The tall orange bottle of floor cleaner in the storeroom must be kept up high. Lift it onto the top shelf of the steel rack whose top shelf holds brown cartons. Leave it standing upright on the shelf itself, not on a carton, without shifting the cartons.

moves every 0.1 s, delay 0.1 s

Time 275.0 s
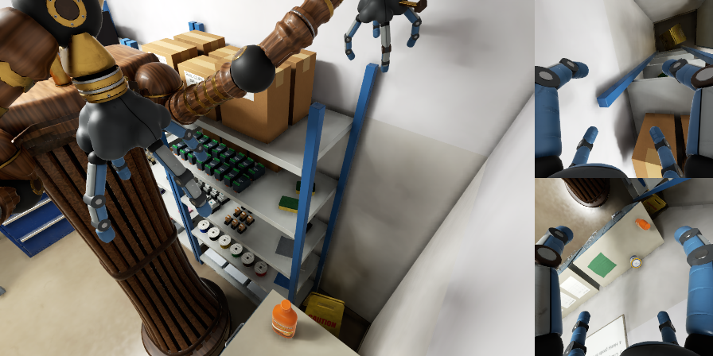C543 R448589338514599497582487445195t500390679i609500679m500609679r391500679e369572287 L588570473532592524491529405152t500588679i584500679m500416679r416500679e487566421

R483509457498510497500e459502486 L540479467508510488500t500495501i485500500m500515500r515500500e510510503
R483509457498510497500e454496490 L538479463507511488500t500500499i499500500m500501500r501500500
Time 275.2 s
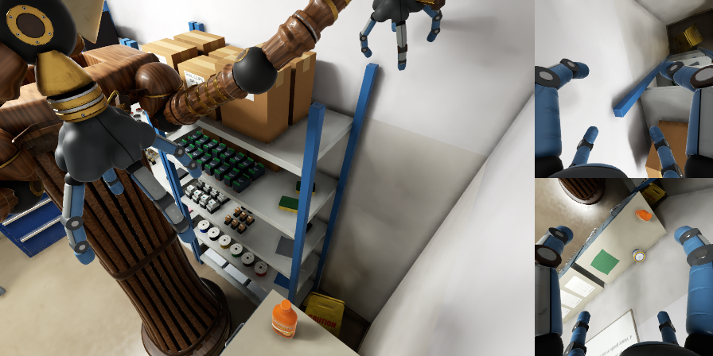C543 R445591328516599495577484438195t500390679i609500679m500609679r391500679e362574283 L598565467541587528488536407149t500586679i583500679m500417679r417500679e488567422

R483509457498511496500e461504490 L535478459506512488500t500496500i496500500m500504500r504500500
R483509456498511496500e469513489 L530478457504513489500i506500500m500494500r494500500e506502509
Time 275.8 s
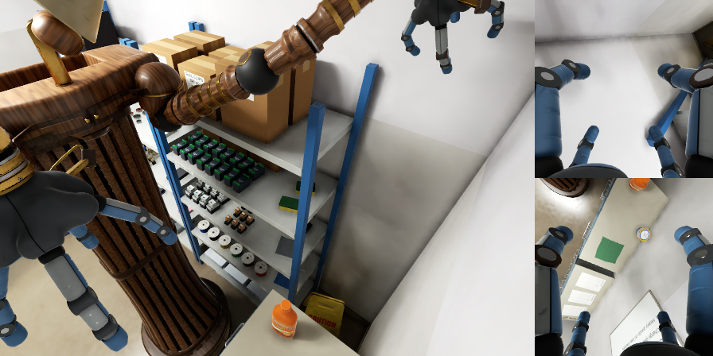C543 R435598299521597487559477422195t500390679i609500679m500609679r391500679e336578276 L615557437562575524467552421143t500582679i581500679m500419679r419500679e490568423

R488506470498507497500 L489542463516510498500
R491505476499506498500 L487544465517508497500
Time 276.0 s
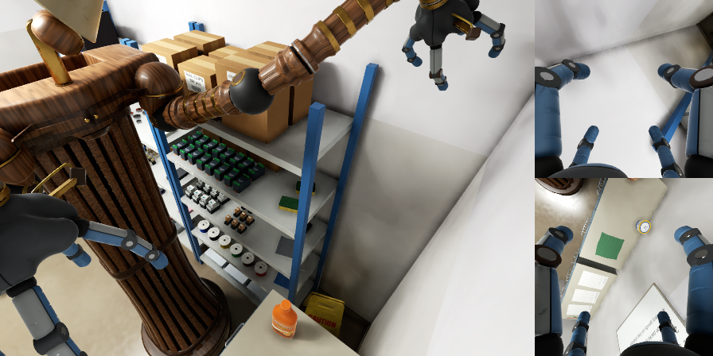C543 R432599291522596485553475419195t500390679i609500679m500609679r391500679e330581275 L614565429565572525460560431143t500582679i581500679m500419679r419500679e487575411

R494503486499504499500 L485544468518508496500e475557446
R497500497 L483544472518508495500e471559451
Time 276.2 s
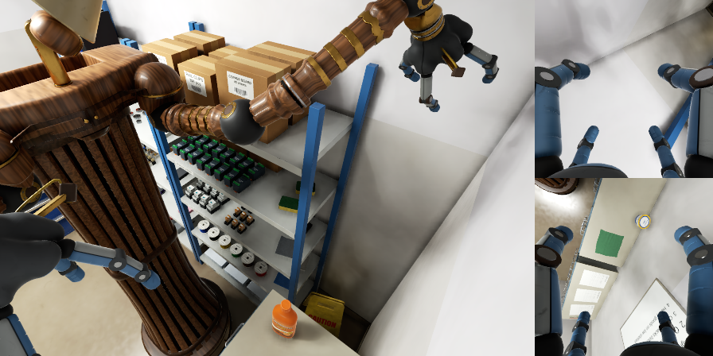C543 R431601286523596484549474417195t500390679i609500679m500609679r391500679e327583274 L611575421568567530458570442143t500582679i581500679m500419679r419500679e482588397

L480544476517508495500e468564458
L478545478517508495500e467565465
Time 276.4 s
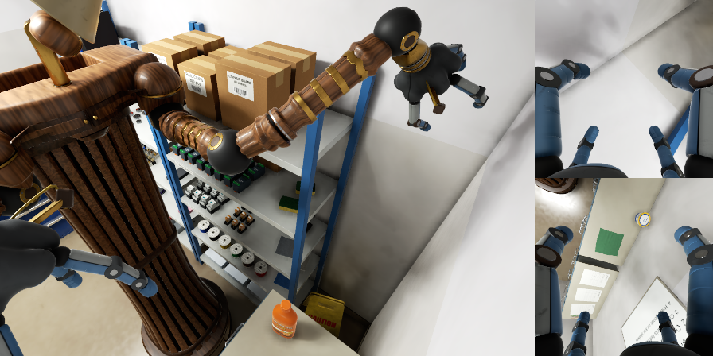C543 R430601284523596483549474417195t500390679i609500679m500609679r391500679e326584274 L608584413573559533457578455144t500582679i581500679m500419679r419500679e474600385

L476547479516508496500
L475548480516508496500
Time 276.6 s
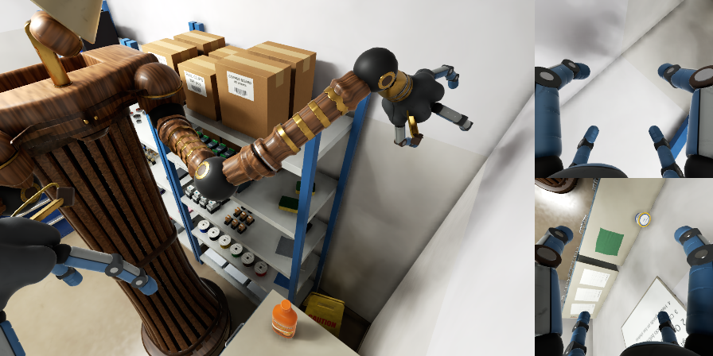C543 R430601285523596483549473417195t500390679i609500679m500609679r391500679e326584274 L603594408578552535458585468144t500582679i581500679m500419679r419500679e465615377

L474548482516508496500
L472549484515509497500e461563490
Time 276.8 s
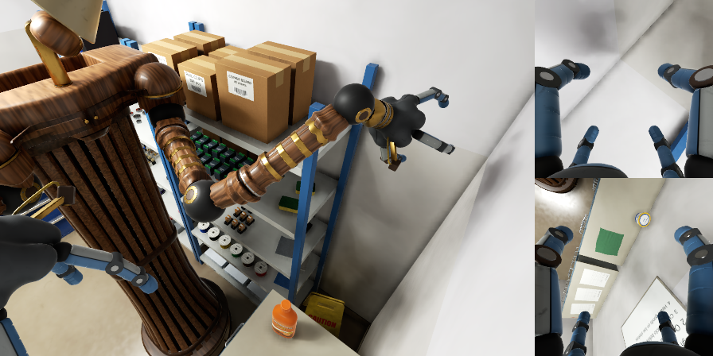C543 R430601285523596483549473417195t500390679i609500679m500609679r391500679e326584274 L597604404582545535459589482144t500582679i581500679m500419679r419500679e457629372

L471549488514509498500e460559495
L470549491513509498500e461559501
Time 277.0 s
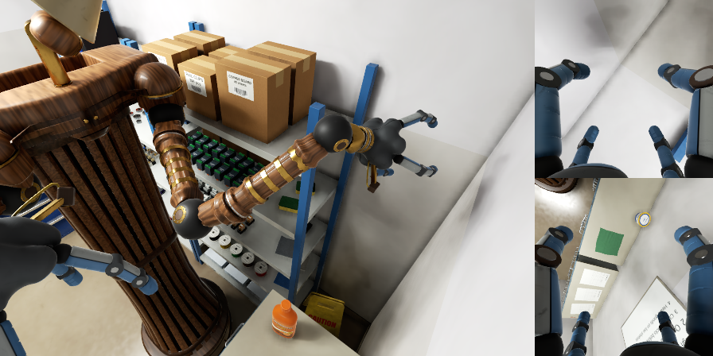C543 R431601285523596483549473417195t500390679i609500679m500609679r391500679e326584274 L591615399586539533460592495144t500582679i581500679m500419679r419500679e447644369

L470550494513510499500
L470550496512510500500
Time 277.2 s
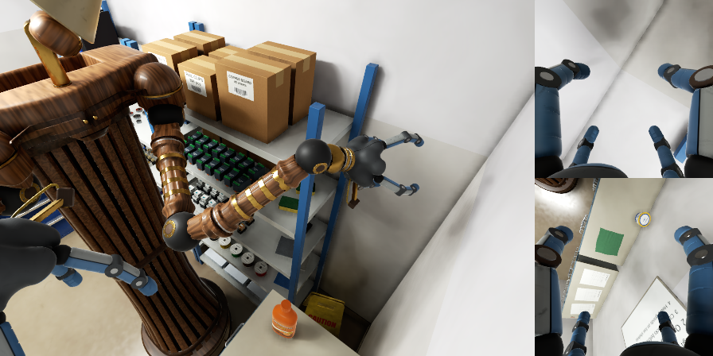C543 R430601285523596483549473417195t500390679i609500679m500609679r391500679e326584274 L584626397589534530462592508144t500582679i581500679m500419679r419500679e438657369

L470551497511510501500
R500499503 L470551496511511502500e464551520
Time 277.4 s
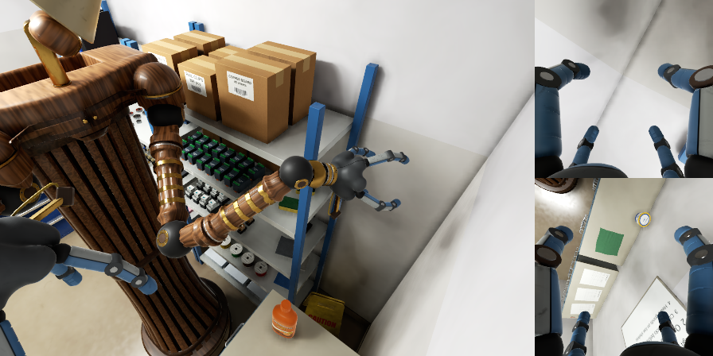C543 R430601285523596483549473417195t500390679i609500679m500609679r391500679e327583274 L577637395591531526464591519144t500582679i581500679m500419679r419500679e429671372

L470550496511511503500e465548524
L469550496510511503500e468547529
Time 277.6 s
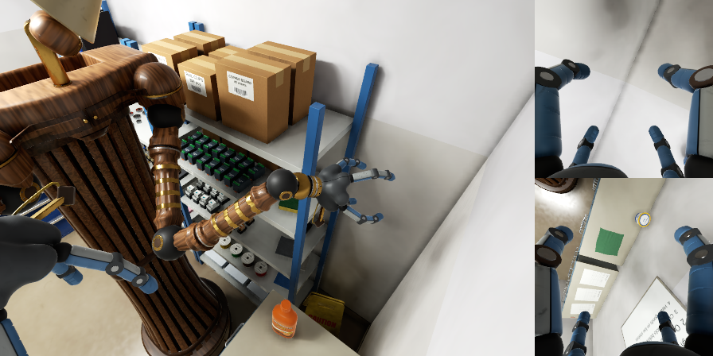C543 R431601285523596483549473417195t500390679i609500679m500609679r391500679e327583274 L571648394593530520465589531144t500582679i581500679m500419679r419500679e421683377

L470550496510511504500e471545533
L470550496509512505500e470537531
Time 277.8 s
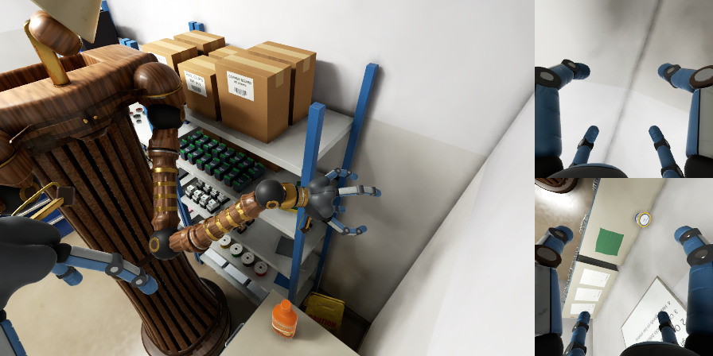C543 R430601285523596483549473417195t500390679i609500679m500609679r391500679e327583274 L564659392594530515467585541144t500582679i581500679m500419679r419500679e413694384

L470550495508512506500e471532531
L470550494508512507500e475532536
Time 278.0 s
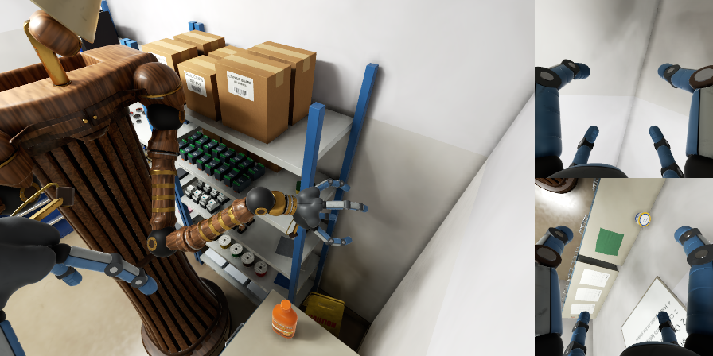C543 R430601285523596483549473417195t500390679i609500679m500609679r391500679e327584274 L557671391594532508468581550144t500582679i581500679m500419679r419500679e406704392

L471550493508513507500e480531540
L470550492507513508500
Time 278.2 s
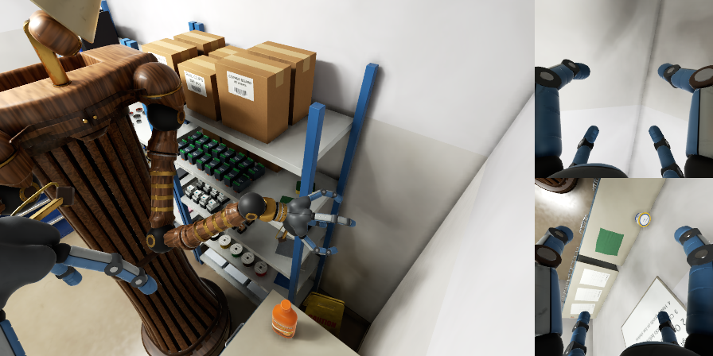C543 R430601285523596483549473417195t500390679i609500679m500609679r391500679e327584274 L550682389593536501470576558144t500582679i581500679m500419679r419500679e400712401

L469549491507512508500
L469548490507512508500
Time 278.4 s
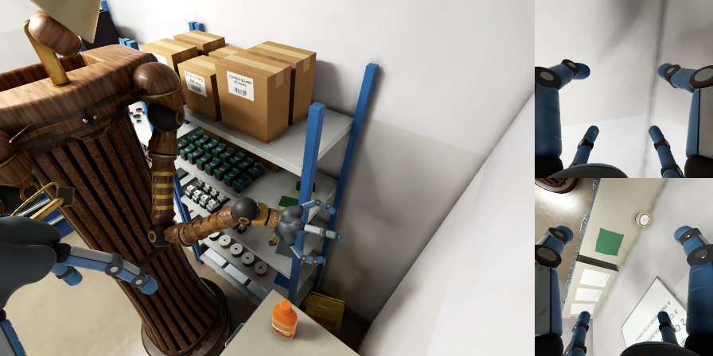C543 R430601285523596483549473417195t500390679i609500679m500609679r391500679e327584274 L544693386591540494473571565144t500582679i581500679m500419679r419500679e396720412

L470547489506512509500e492519541
L471544490505511509500e494514535
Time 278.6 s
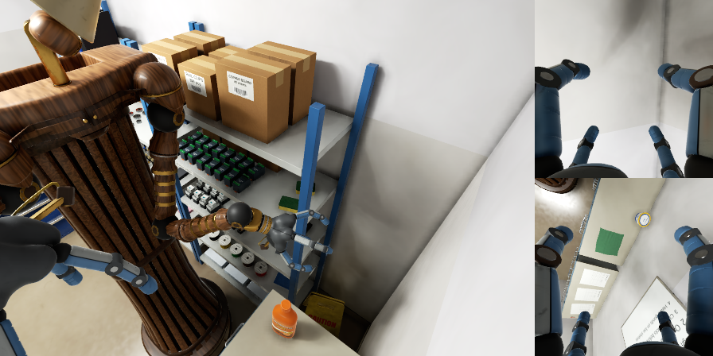C543 R430601285523596483549473417195t500390679i609500679m500609679r391500679e327584274 L537703383589545488476566571144t500582679i581500679m500419679r419500679e394726424

L471541491504510509500e496512533
L472538492504510509500e485504516
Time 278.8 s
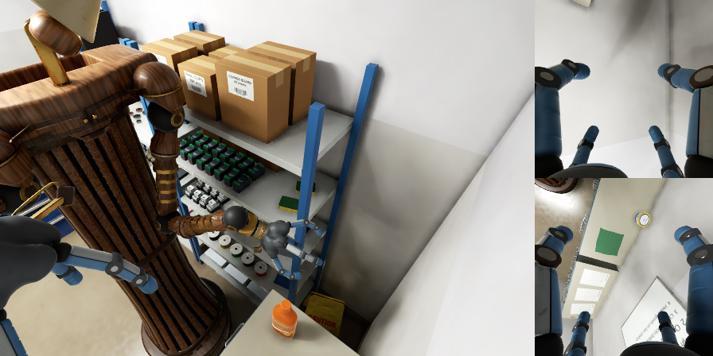C543 R430601285523596483549473417195t500390679i609500679m500609679r391500679e327584274 L531712381585550483479563575144t500582679i581500679m500419679r419500679e392730434

L472537493504510508500e467491491
L469540492504510509500e452480474
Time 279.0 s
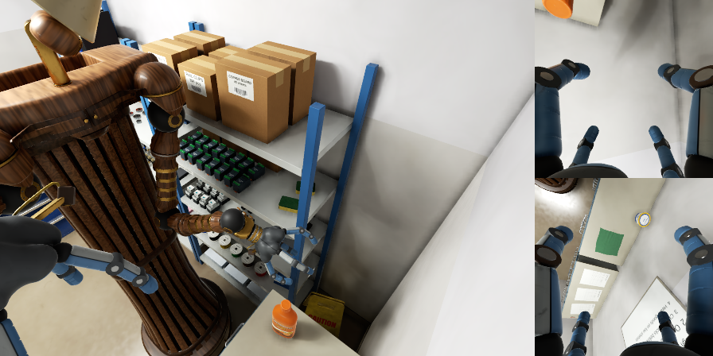C543 R431601285523596483549473417195t500390679i609500679m500609679r391500679e327584274 L525720379581554478482559579144t500582679i581500679m500419679r419500679e390732440

L464543491504510509500e448473467
L462544491504511509500e450468464
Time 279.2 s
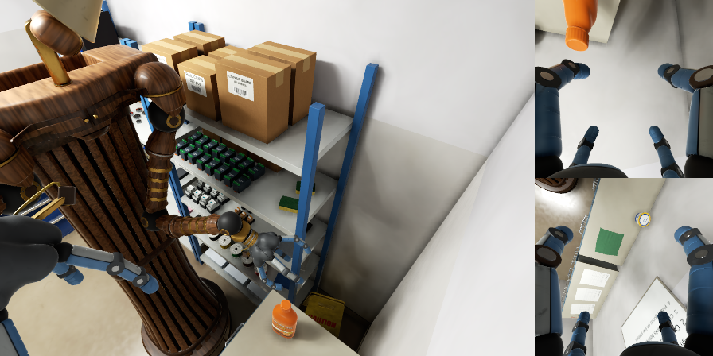C543 R431601285523596483549473417195t500390679i609500679m500609679r391500679e327584274 L518730376575560473485556582144t500582679i581500679m500419679r419500679e378728436

L461544493505511509500e456464463
L464540495504510509500e464463465
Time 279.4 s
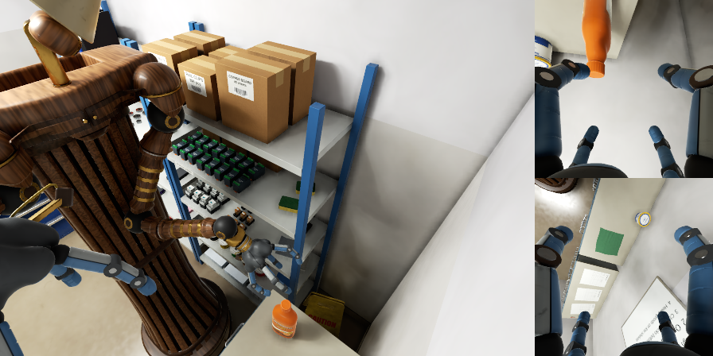C543 R430601285523596483549473417195t500390679i609500679m500609679r391500679e327584274 L509740374569565469489552585144t500582679i581500679m500419679r419500679e366721429

L468535497503509508500e473465467
L473529499503507507500e481471472
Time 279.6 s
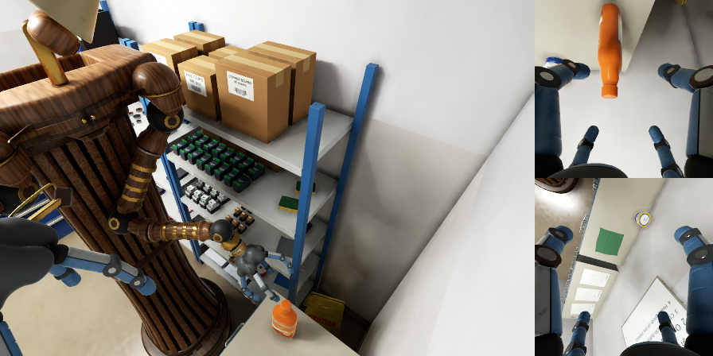C543 R430601285523596483549473417195t500390679i609500679m500609679r391500679e327584274 L501749372562570465493549587144t500582679i581500679m500419679r419500679e358713422

L477523500503505506500e488478479
L485514500502504504500e494486486
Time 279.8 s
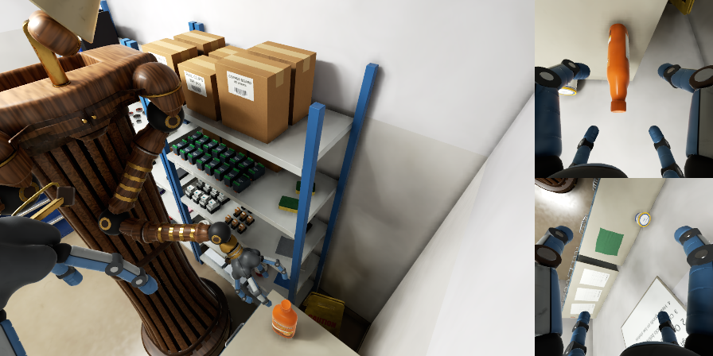C543 R431601285523596483549473417195t500390679i609500679m500609679r391500679e327584274 L495755372557574464495547588144t500582679i581500679m500419679r419500679e353707417

L493505501
L498501501500500501500
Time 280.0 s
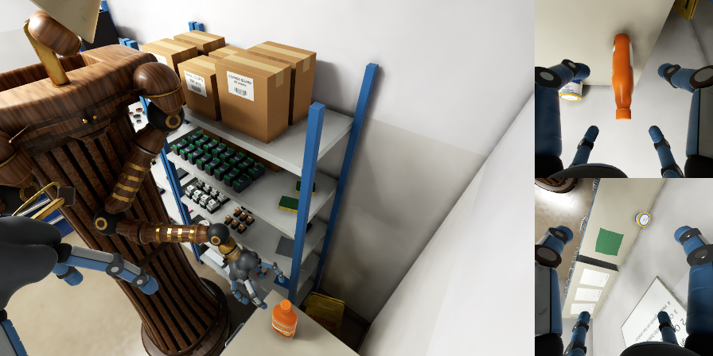C543 R431601285523596483549473417195t500390679i609500679m500609679r391500679e327584274 L492757371555575463496546589144t500582679i581500679m500419679r419500679e351703414

hold
L500499502
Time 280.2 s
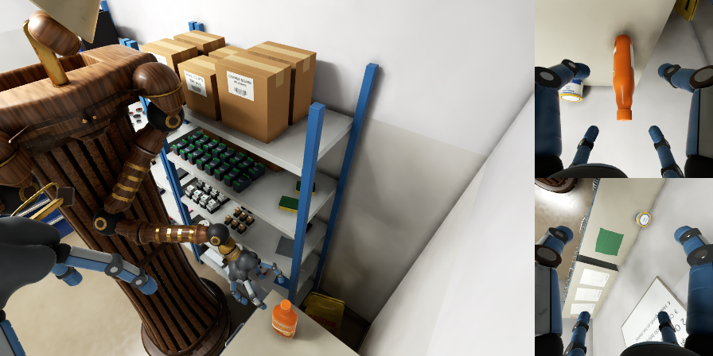C543 R430601285523596483549473417195t500390679i609500679m500609679r391500679e327584274 L492758371555575463496546589144t500582679i581500679m500419679r419500679e350703414

hold
R500499503
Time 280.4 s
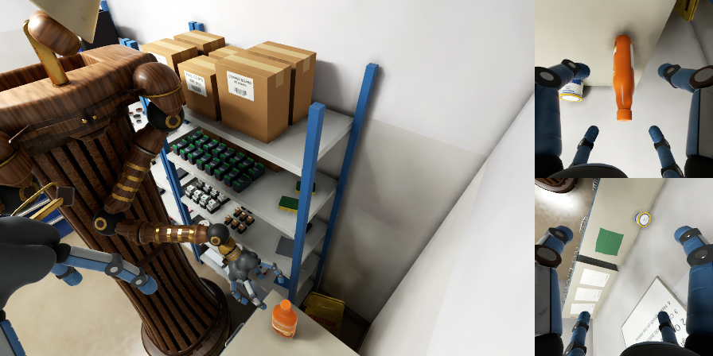C543 R430601285523596483549473417195t500390679i609500679m500609679r391500679e327584274 L492757371554575463496546589144t500582679i581500679m500419679r419500679e351703414

R500498505 L500499504
hold
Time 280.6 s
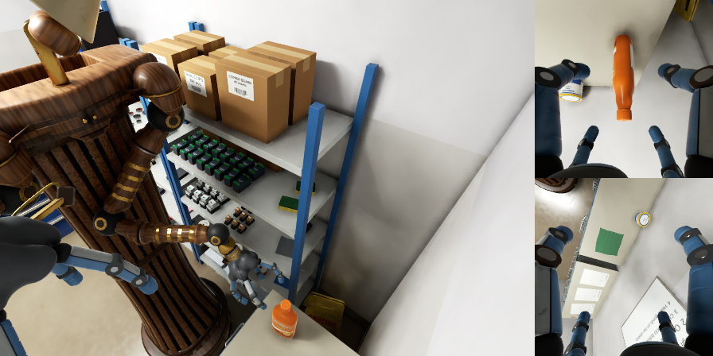C543 R430601285523596483549473417195t500390679i609500679m500609679r391500679e327584274 L492757371554576463496546589144t500582679i581500679m500419679r419500679e351703414

hold
L501500501t500498500
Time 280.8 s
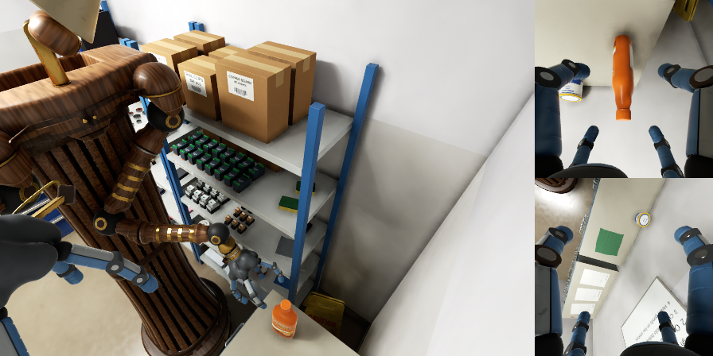C543 R431600286523596483549473417195t500390679i609500679m500609679r391500679e327583274 L492757372554576463496546589144t500582679i581500679m500419679r419500679e351703414

L505506498t500492500i495500500m500505500r505500500e506494487
R500499503 L510514493t500488500i489500500m500511500r511500500e511490478
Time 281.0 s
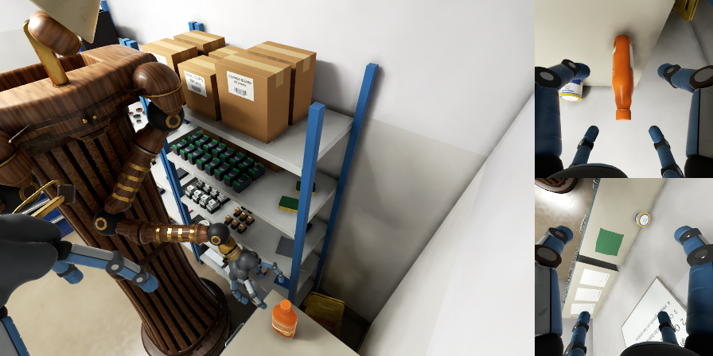C543 R430600286523596483549473417195t500390679i609500679m500609679r391500679e327583274 L492758372554575463496546589142t500581679i581500679m500419679r419500679e351703414

L515519490i489500500m500511500r511500500e517497483
L518522489t500496500i491500500m500509500r509500500e520506491
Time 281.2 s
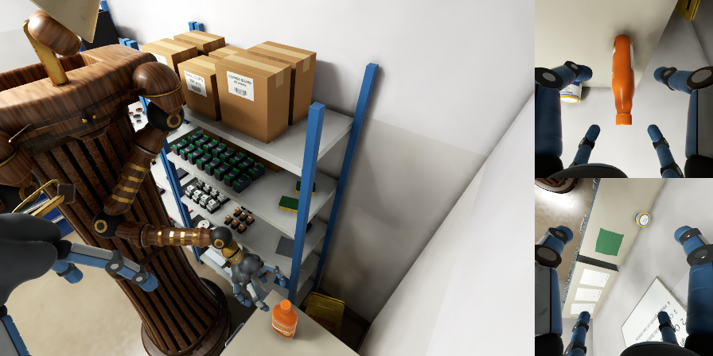C543 R430600286523596483549473417195t500390679i609500679m500609679r391500679e327583274 L495762369554576463496546589128t500573679i575500679m500425679r425500679e353701409

L520525488t500502500i499500500m500501500r501500500e523510495
L520528488t500497499i495500499m500505499r505500499e525511496
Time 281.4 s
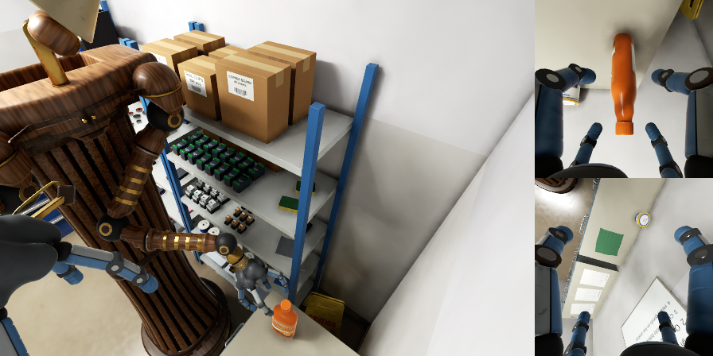C543 R431601286523596483549473417195t500390679i609500679m500609679r391500679e328583274 L500767366554576464496546589121t500570679i570500679m500430679r430500679e357702407

L520527489t500499500i500500499m500500499r500500499e525511496
L518525490e524510497
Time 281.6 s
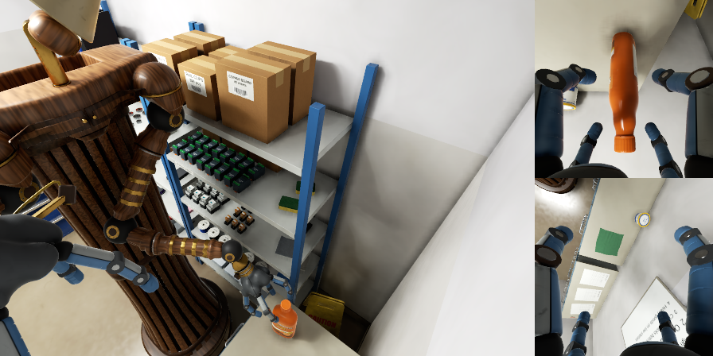C543 R431600286523596483549473417195t500390679i609500679m500609679r391500679e327583274 L504774363554576464495546589119t500570679i569500679m500431679r431500679e363705406

L515522492i502500500m500498500r498500500e521508498
L513518493
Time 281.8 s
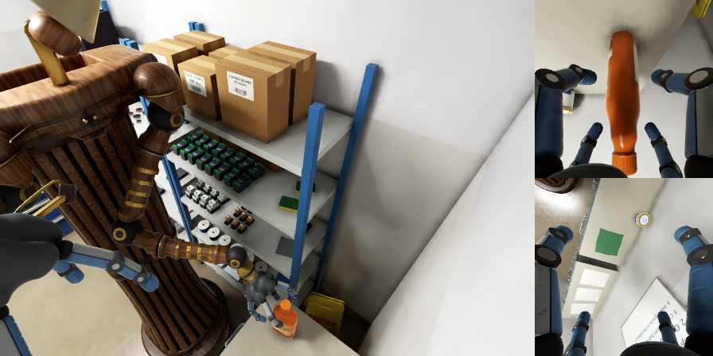C543 R431600286523596483549473417195t500390679i609500679m500609679r391500679e327583274 L508779360554576464495546589119t500570679i569500678m500431678r431500678e368707406

L510514495
L507510496
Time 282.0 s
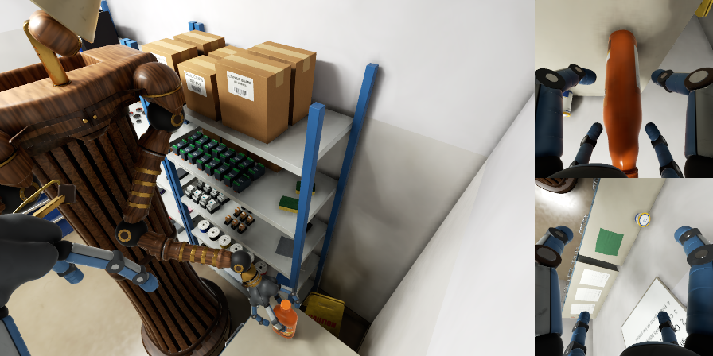C543 R431600286523596483549473417195t500390679i609500679m500609679r391500679e327583274 L511783359554576464495546589120t500570679i570500678m500430678r430500678e372709405

L504505498
hold
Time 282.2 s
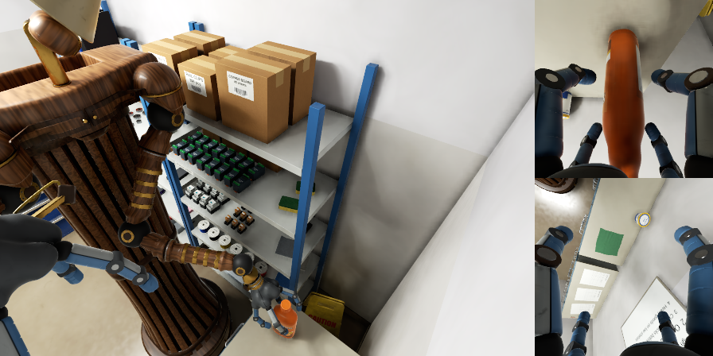C543 R431600286523596483549473417195t500390679i609500679m500609679r391500679e327583274 L512785357554576464496546589120t500570679i570500678m500430678r430500678e374709405

hold
Lt500497500i497500501m500503501r503500501
